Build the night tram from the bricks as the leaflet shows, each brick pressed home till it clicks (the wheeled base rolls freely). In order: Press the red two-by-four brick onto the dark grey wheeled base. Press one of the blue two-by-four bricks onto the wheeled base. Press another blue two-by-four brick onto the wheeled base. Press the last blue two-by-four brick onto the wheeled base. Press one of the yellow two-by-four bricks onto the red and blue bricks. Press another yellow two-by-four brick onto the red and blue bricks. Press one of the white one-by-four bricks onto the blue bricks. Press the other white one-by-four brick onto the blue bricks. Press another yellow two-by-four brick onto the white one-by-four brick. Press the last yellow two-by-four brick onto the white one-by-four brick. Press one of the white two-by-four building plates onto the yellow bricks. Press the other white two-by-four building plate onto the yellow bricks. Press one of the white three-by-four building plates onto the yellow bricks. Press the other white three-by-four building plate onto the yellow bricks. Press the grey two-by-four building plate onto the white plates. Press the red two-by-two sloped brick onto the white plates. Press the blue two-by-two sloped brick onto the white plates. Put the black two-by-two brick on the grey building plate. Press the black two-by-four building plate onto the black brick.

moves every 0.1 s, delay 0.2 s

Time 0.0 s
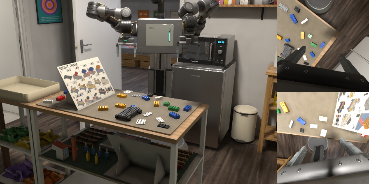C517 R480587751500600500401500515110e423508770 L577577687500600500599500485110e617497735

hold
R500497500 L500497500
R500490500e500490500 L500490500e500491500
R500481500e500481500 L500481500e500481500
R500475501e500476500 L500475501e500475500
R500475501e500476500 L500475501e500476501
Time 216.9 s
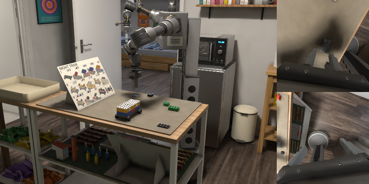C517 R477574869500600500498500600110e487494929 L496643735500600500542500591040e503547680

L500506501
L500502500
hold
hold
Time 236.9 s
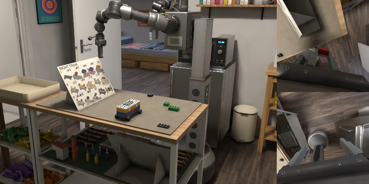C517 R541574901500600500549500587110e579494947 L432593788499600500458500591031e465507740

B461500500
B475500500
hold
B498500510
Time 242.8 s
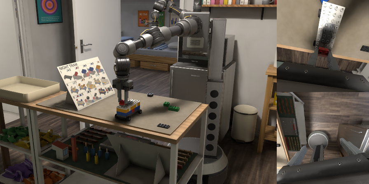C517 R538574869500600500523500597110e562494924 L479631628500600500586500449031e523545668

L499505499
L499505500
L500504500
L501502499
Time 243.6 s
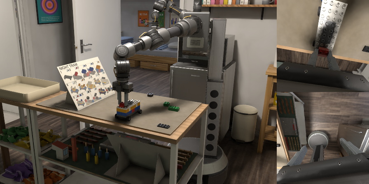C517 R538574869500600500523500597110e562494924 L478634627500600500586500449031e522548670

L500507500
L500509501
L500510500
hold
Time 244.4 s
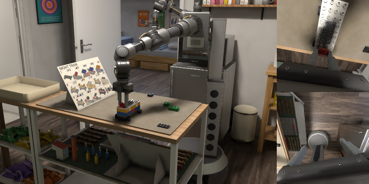C517 R538574869500600500523500597110e562494924 L479635628499600500586500450031e521549671

hold
hold
hold
hold
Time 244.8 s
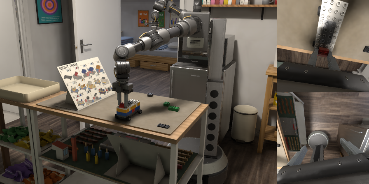C517 R538574869500600500523500597110e562494924 L478635627500600500586500449031e522548671

hold
L500500500500500500510
L500500500500500500509
hold
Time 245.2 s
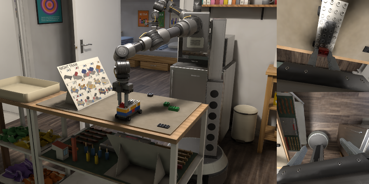C517 R538574869500600500523500597110e562494924 L478635627500600500586500449031e522548671

hold
L500499500500500500507
L500496500
L500491500
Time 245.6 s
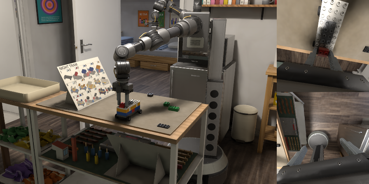C517 R538574869500600500523500597110e562494924 L478635627500600500586500449040e522548671

L501484501500501500500
L500478501500503500500e505482491
L501481502500507500500e510481487
L502487504500513500500e512483485
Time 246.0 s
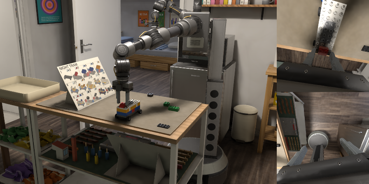C517 R538574869500600500523500597110e562494924 L478632627500600500586500449047e522546670

L503494506500521499500e513485487
L502498509500529499500e512488489
L503500511500537500500e514492486
L504500513500543500500e515492487
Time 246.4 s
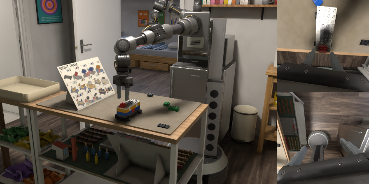C517 R538574869500600500523500597110e562494924 L479626629500600500576500435047e527539664

L505500513500547500500e513491488
L505500514501549500500e512491492
L504499514501550500500e510493493
L504500514500550500500e509493493
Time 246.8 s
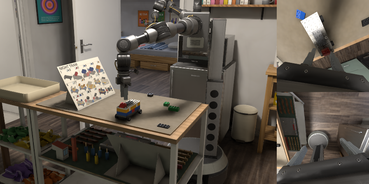C517 R538574869500600500523500597110e562494924 L480626634500600499528499404047e532535659

L504500514500550500500e508495494
L505500514500550500500
L505500515500549500500
L504499514500549500500
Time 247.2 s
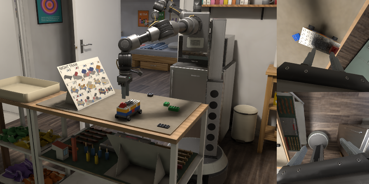C517 R538574869500600500523500597110e562494924 L482626639500600500460500409047e536532656

L504499514500550500500
L504500514500550500500
L505501514500549500500
L504500514500549500500e505503497
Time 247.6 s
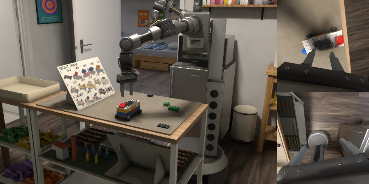C517 R538574869500600500523500597110e562494924 L484626645500600500410500456047e539531654

L504499514500549500500e505501496
L505500514500550500500
L504500515500550500500
L504500514500549500500
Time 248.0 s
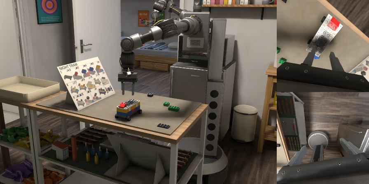C517 R538574869500600500523500597110e562494924 L486626650500600500403500523047e541531653

L504499514500549500500
L505500514500549500500
L505500514500550500500
L505500514500550500500
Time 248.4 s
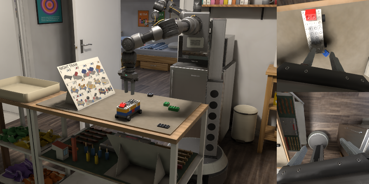C517 R538574869500600500523500597110e562494924 L487626656500600500440500580047e542530652

L504499514500550500500
L504500514500549499500
L504502515500550499500
L504505515500550500500
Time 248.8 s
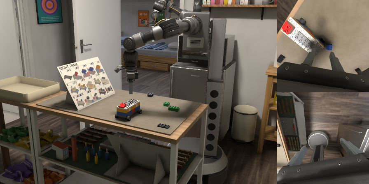C517 R538574869500600500523500597110e562494924 L489626662499600500505500600047e543530652

L505511513500548500500
L505519512500545500500e496509502
L504528511501539500500e493514504
L503535509501533500500
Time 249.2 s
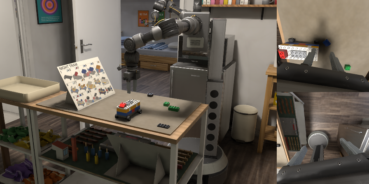C517 R538574869500600500523500597110e562494924 L491628667500600499568500574047e542530652

L501535506500524500500
L501531505500516500500
L501522503500509500500
L501514502
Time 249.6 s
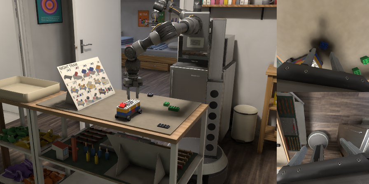C517 R538574869500600500523500597110e562494924 L492641671500600500594500535047e539535655

L500506500
hold
L500500500
hold
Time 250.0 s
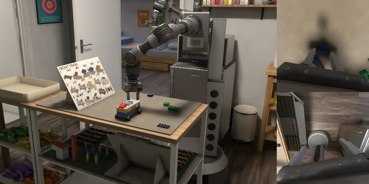C517 R538574869500600500523500597110e562494924 L492648672500600500596500527047e536538656

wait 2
L500502500
L501505500500501501500
L501510500
L501513500
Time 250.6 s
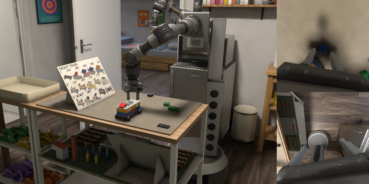C517 R538574869500600500523500597110e562494924 L492649672500600500596500527047e536539656

L501513500
L500510500
L500506500
hold
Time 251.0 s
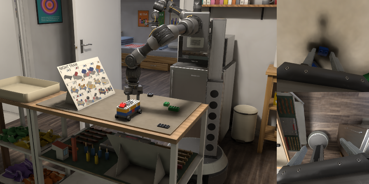C517 R538574869500600500523500597110e562494924 L493653672500600500596500526047e535540657

hold
L501499500500500500474
hold
hold
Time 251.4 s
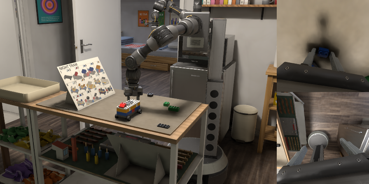C517 R538574869500600500523500597110e562494924 L493654672500600500596500526047e535541658

hold
hold
hold
hold
hold
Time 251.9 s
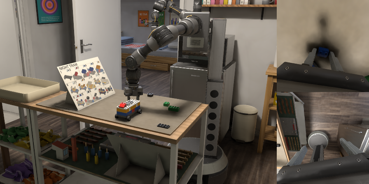C517 R538574869500600500523500597110e562494924 L493654672500600500596500526036e535541658

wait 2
L500495500500499500500
L500488500500498500500
L500475499500493500500
L500465497500487500500
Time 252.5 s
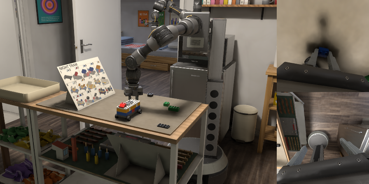C517 R538574869500600500523500597110e562494924 L493654672500600500596500527031e535541658

L501459495500480500500
L501458493500473499500
L501467490500466499500
L501478489500461499500
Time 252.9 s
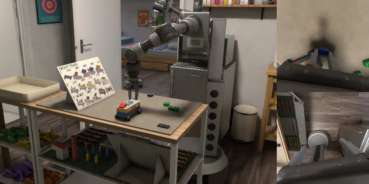C517 R538574869500600500523500597110e562494924 L493641671499600500591501542031e540536654

L501490488500457500500
L501497489500456500500
L501500489500456500500
L501499489500456500500e503499498
